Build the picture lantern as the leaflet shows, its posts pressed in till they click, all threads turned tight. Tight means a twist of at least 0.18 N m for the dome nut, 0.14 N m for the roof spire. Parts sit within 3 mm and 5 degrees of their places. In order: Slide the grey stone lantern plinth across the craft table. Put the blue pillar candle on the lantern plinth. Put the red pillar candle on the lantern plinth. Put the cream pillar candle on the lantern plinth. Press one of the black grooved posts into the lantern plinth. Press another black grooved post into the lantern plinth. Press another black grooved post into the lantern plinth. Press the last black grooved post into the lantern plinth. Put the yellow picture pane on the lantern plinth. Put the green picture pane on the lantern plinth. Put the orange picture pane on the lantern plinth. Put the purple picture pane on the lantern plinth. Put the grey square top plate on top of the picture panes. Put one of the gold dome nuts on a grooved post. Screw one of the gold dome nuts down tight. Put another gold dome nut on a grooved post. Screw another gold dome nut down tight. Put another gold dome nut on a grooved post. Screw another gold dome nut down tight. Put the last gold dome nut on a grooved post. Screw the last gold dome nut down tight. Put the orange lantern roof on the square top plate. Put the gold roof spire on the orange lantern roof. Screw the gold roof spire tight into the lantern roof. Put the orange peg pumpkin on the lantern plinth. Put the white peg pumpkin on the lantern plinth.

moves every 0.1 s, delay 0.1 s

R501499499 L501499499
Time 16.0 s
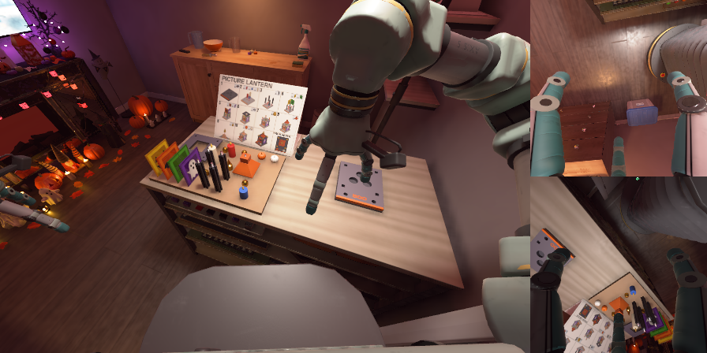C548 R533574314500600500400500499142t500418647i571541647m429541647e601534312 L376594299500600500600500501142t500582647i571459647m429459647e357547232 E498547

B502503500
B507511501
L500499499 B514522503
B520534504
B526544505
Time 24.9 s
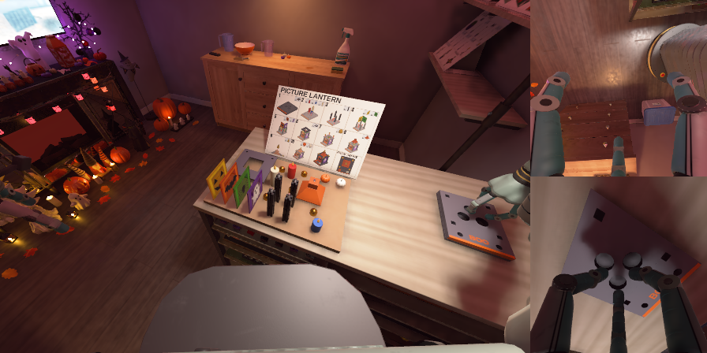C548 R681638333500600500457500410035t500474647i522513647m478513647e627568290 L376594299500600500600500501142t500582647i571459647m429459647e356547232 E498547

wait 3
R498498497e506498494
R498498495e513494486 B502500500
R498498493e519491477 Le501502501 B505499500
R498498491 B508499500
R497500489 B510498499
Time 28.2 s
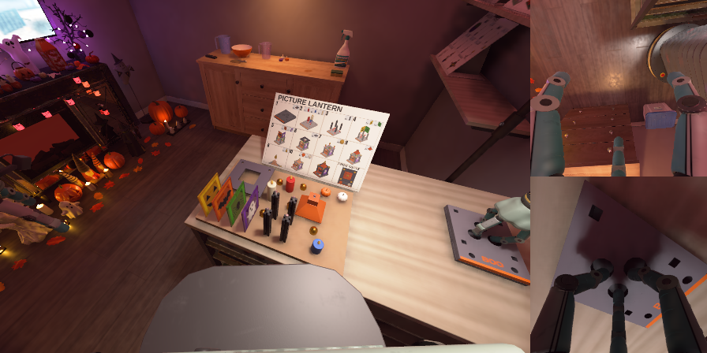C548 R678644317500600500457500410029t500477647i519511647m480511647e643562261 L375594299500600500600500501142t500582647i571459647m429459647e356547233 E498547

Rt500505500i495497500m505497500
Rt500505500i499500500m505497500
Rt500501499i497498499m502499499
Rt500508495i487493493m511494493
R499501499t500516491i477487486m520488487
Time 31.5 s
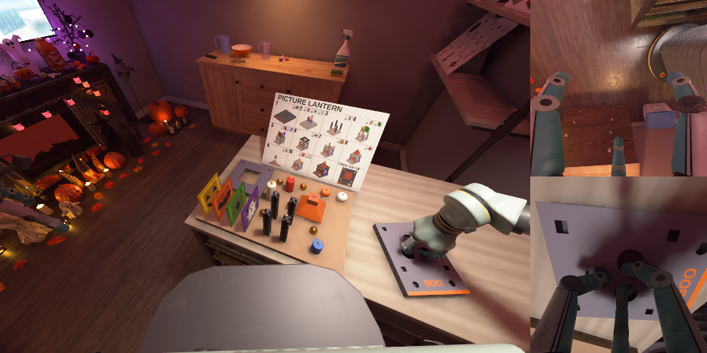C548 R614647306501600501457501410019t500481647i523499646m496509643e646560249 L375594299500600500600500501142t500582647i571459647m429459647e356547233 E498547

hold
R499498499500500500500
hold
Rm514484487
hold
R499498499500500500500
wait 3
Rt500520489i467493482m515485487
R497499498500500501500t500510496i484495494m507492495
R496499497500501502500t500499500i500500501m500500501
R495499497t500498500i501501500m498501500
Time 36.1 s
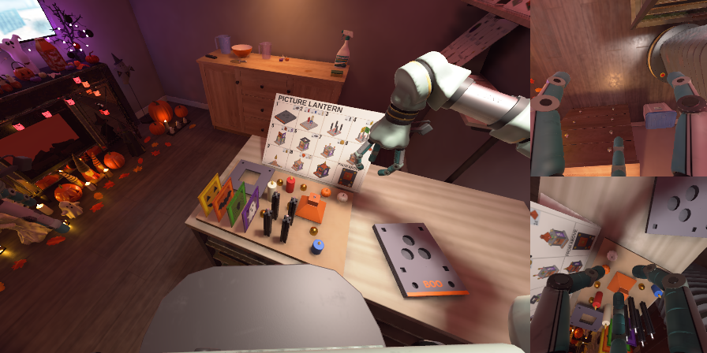C548 R581599349500600500457500410046t500469647i527515647m474515647e625549294 L376595299500600500600500501142t500582647i571459647m429459647e356547232 E498547

R500499499 B501527500
B501540500
B501551500
B501558500
B502561500
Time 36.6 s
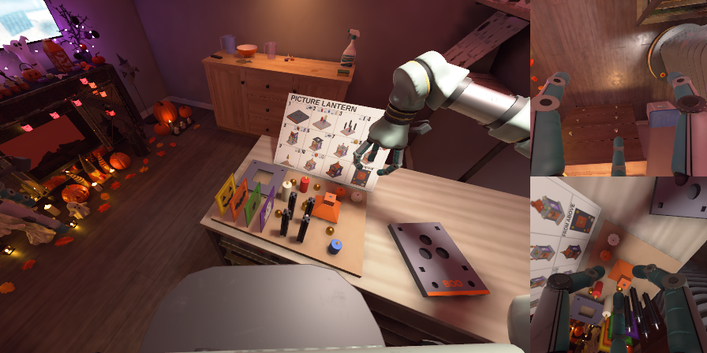C548 R580599349500600500457500410046t500469647i527515647m474515647e626549294 L375595299500600500600500501142t500582647i571459647m429459647e358546232 E498547

B502559500
B501554500
B501545500
B501532500
B501517500
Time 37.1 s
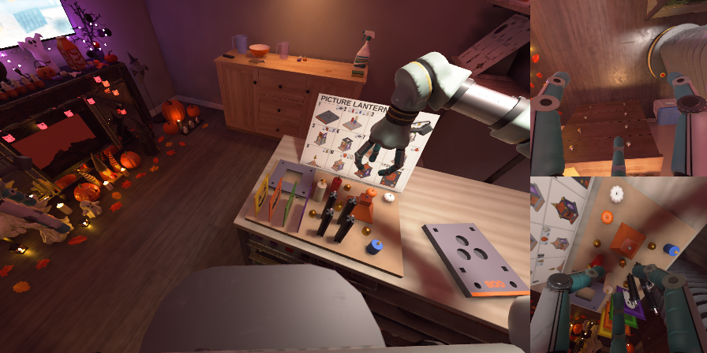C548 R582599349501600500457500410046t500469647i527515647m474515647e629549294 L376595299501600500600499501142t500582647i571459647m429459647e360547232 E498547

hold
hold
hold
hold
R495497499
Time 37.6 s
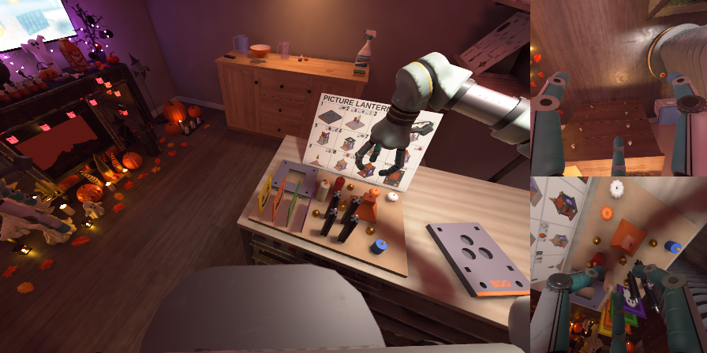C548 R581600349500600500457500410046t500469647i527515647m474515647e624549294 L376594299500600500600500501142t500582647i571459647m429459647e355547232 E498547

hold
hold
hold
hold
E497500
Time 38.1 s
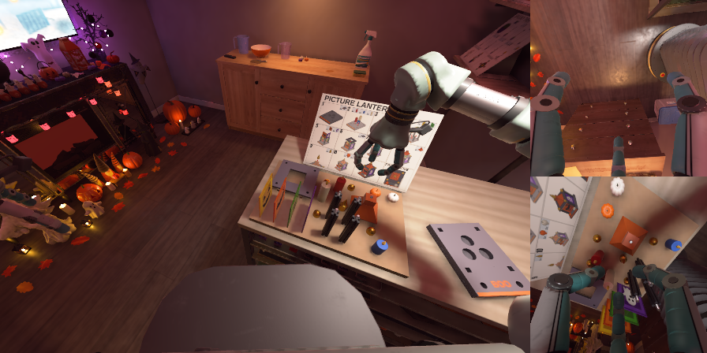C548 R581599349500600500457500410046t500469647i527515647m474515647e625549294 L376595299500600500600500501142t500582647i571459647m429459647e357547232 E498547

E479499
E449498
E414497
E388496
E379496
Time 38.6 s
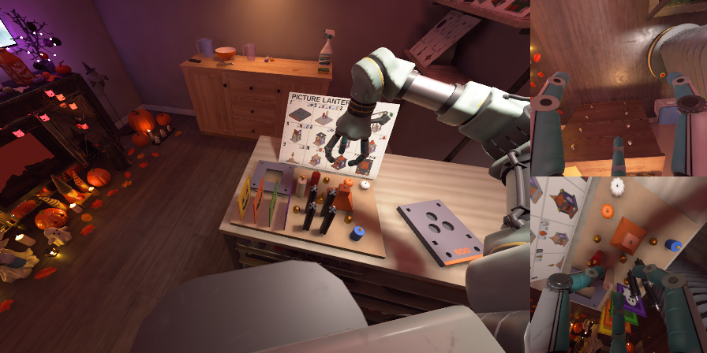C548 R555599363500600500477500403046t500469647i527515647m474515647e609549318 L364595272500600500598500522142t500582647i571459647m429459647e359547202 E487547

E391496
E421497
hold
hold
hold
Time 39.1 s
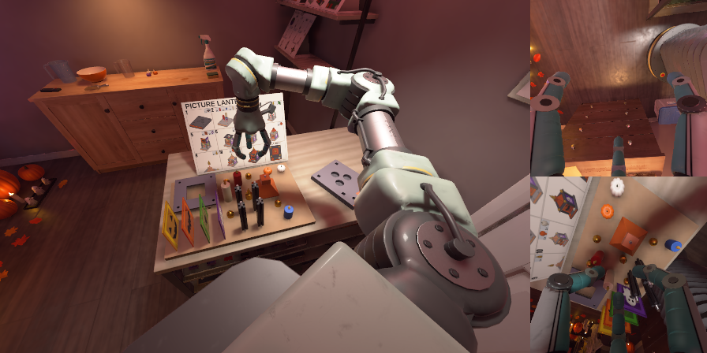C547 R491600372500600500522500402046t500469647i527515647m474515647e560549356 L359595207500600500578500562142t500582647i571459647m429459647e386547142 E461546

hold
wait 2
R503499498
R510499492
R519501484
R531509474500499500500
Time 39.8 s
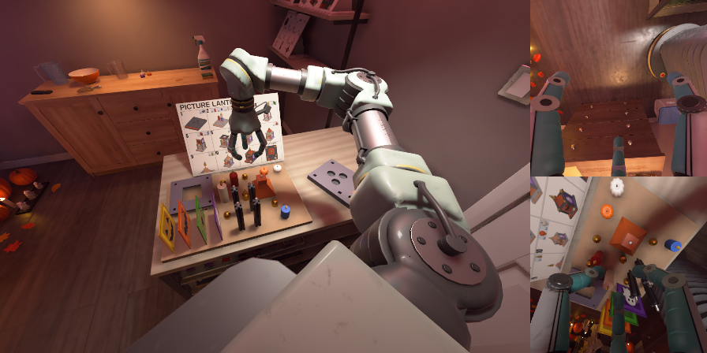C547 R490600372500600500523500403046t500469647i527515647m474515647e559549357 L360595205500600500577500563142t500582647i571459647m429459647e387547141 E460546

R540518467
R546526462
R548530461499498500500
R547532460
R546534461
